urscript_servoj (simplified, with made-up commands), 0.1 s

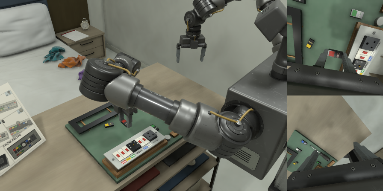R joints 137 19 -130 105 -58 37 -151, 511 -189 251, 0 0 -100, -62 -78 0, 110. L joints 112 31 -118 107 -69 13 70, 518 241 106, 1 0 -100, -100 7 -1, 43. Torso joints 686. Base. Camera -124 779 848, 57 -58 -59, -71 -70 0
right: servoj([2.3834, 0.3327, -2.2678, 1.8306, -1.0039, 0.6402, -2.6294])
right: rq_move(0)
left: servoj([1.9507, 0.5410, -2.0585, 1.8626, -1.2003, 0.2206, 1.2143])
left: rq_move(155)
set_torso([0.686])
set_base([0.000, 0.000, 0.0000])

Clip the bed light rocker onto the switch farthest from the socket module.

right: servoj([2.3836, 0.3325, -2.2677, 1.8315, -1.0041, 0.6394, -2.6286])
left: servoj([1.9975, 0.7137, -2.0742, 2.0268, -1.2385, 0.1929, 1.1948])
left: rq_move(178)
set_base([0.000, 0.000, 0.0001])
